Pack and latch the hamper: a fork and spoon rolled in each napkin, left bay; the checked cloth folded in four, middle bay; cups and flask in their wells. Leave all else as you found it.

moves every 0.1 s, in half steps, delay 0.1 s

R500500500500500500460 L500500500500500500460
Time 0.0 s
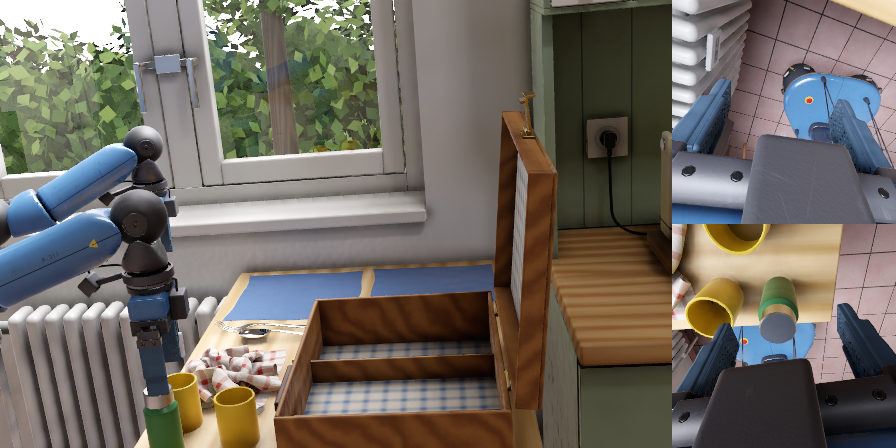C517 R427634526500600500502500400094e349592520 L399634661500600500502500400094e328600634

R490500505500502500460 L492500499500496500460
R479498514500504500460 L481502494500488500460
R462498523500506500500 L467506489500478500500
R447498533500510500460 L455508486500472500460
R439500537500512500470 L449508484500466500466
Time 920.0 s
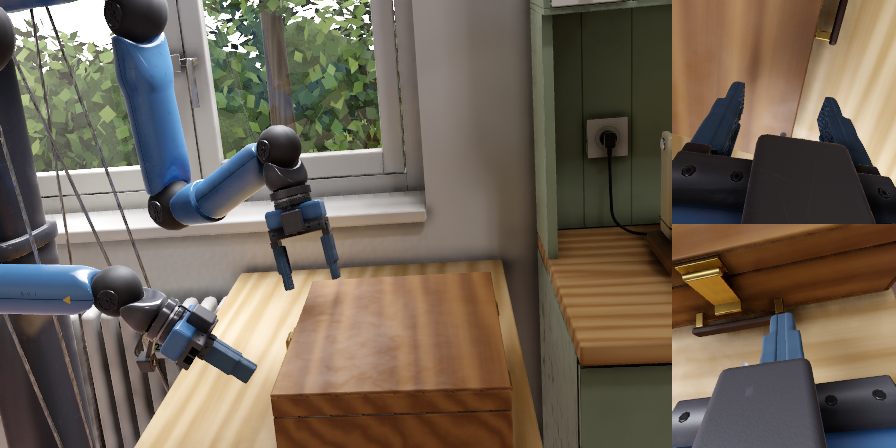C517 R455644542579561492489500401000e331593556 L477628587514594468402518510070e411604651

L474504496481502516500
L484504497487502511500
L492502499
hold
hold
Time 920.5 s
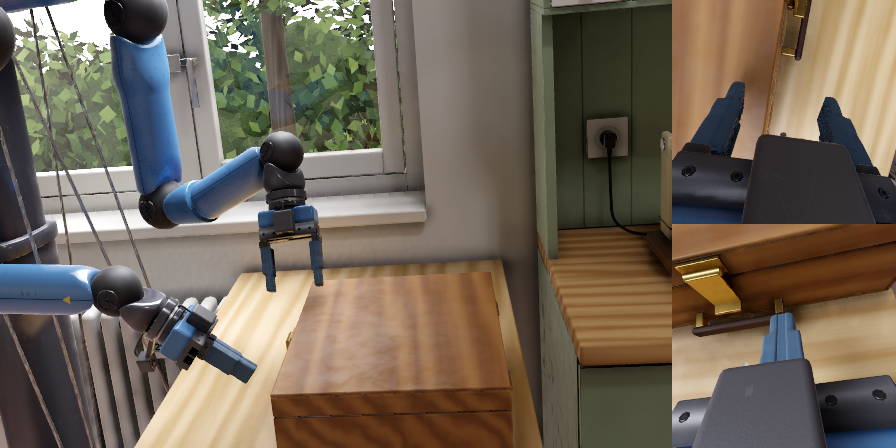C517 R455644542579561491489500401000e331593556 L471628587502589454401508510070e406604654

hold
hold
R492496499500500502540 L495496510502498498524
R484490499500500504540 L490490523504496498500
R474484498501498508540 L483484536504494496500
R468480499501498510540 L478480546505494494500
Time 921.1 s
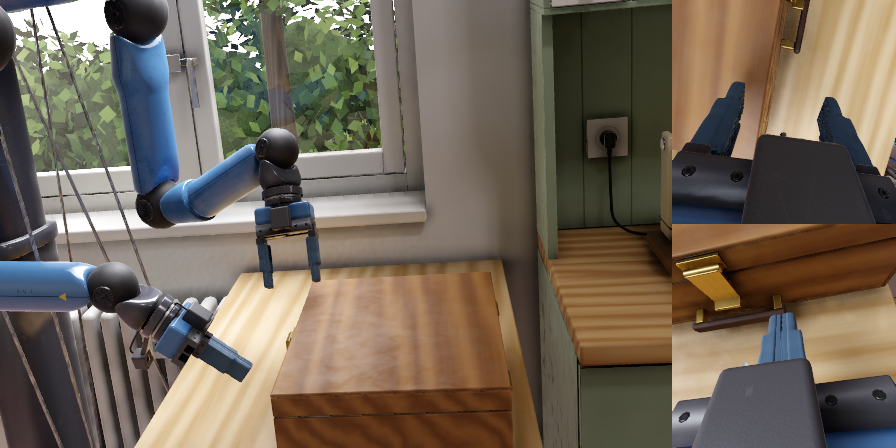C517 R453643542577563492489500401007e329592557 L469627590504589456401509509070e404604655

R470478497501500508540 L476484554507492491500
R474478496501500508540 L479488556509492491500
R478478496501500510540 L479494556511492491500
R481480494501500510536 L481500556511490491500
R485480493501500510500 L481502556511490489500
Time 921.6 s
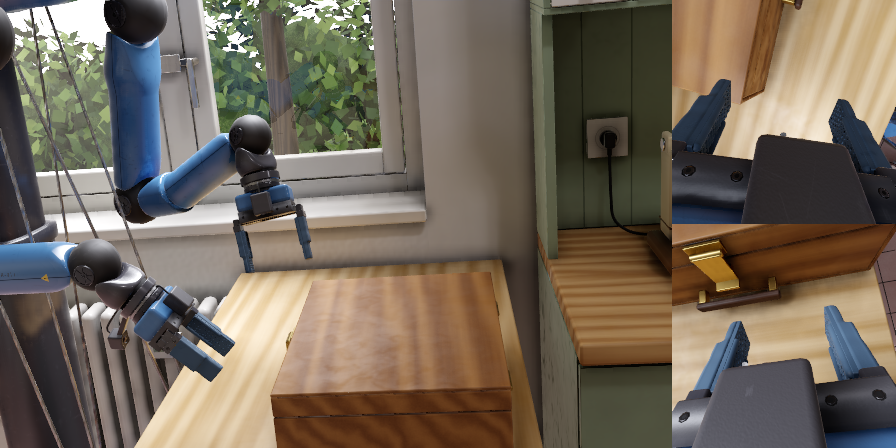C517 R445637541571570493490500401079e325590561 L463624605515592464402517502094e392602662

R488480495501500510500 L483500558513488487500
R490480495501500510500 L483500560513488487500
R490480495501500508500 L485500557513488487500
R494486495500500506500 L490500545511490491500
R498492496500500506500 L492500529507494493500
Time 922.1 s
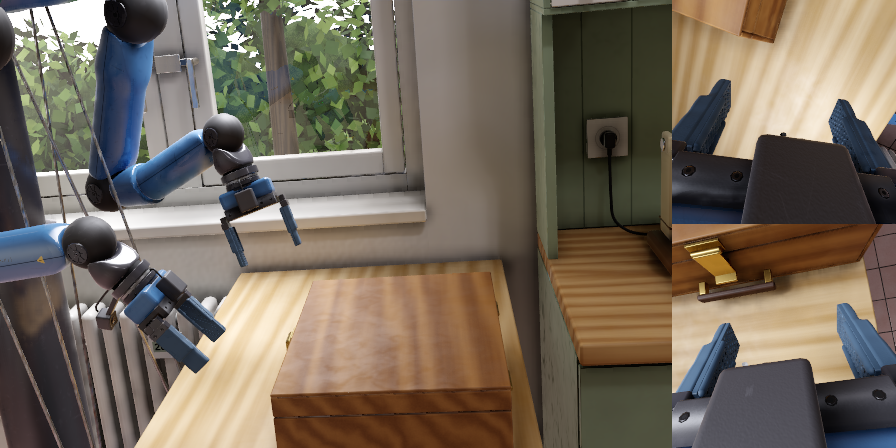C517 R442631539565576493490500401094e326590563 L459624621529593476404529494094e377597670

hold
L500502502
hold
L500500500
hold
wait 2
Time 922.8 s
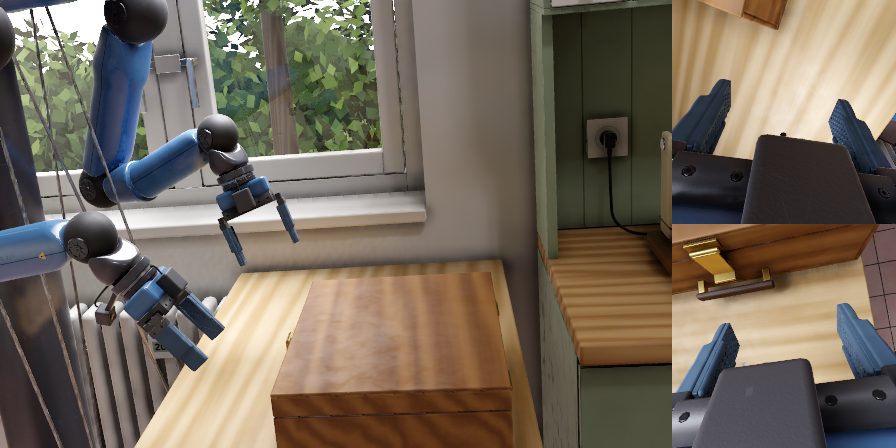C517 R442631539564577494490500401094e327590564 L458624623531593479405531493094e373595672

hold
R498500500
hold
hold
hold
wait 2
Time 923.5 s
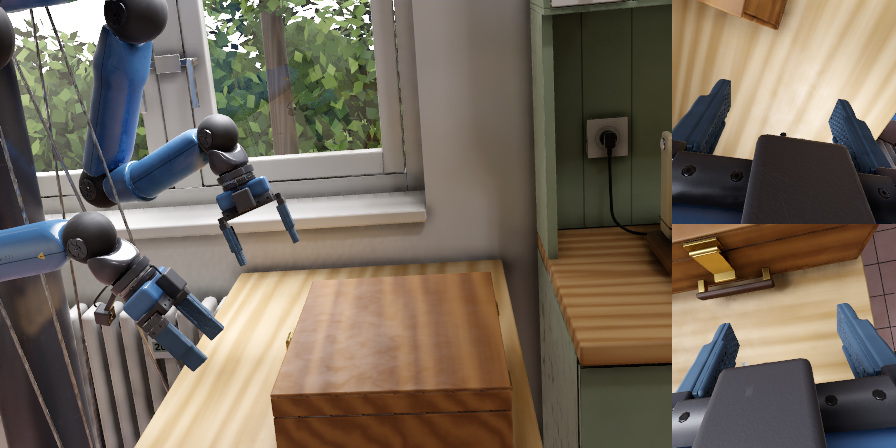C517 R441631539564577494490500401094e327590564 L458624623531593479405531493094e373595672

hold
hold
hold
hold
hold
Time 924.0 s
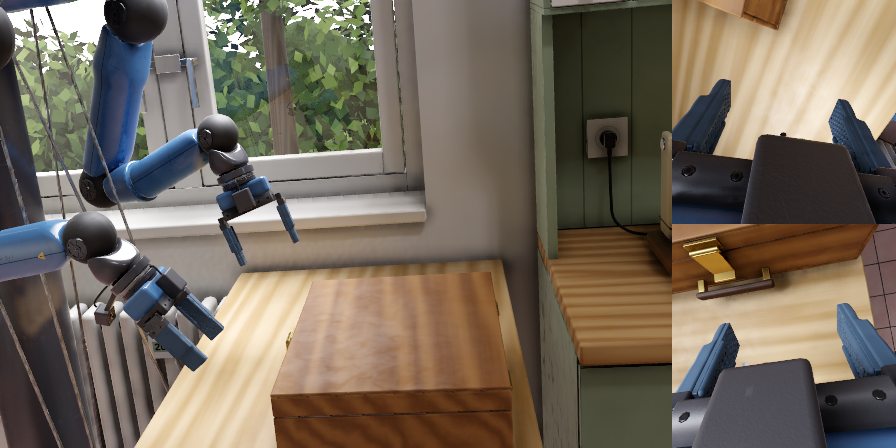C517 R441631539564577494490500401094e327590564 L458624623531593479405531493094e373595672

done
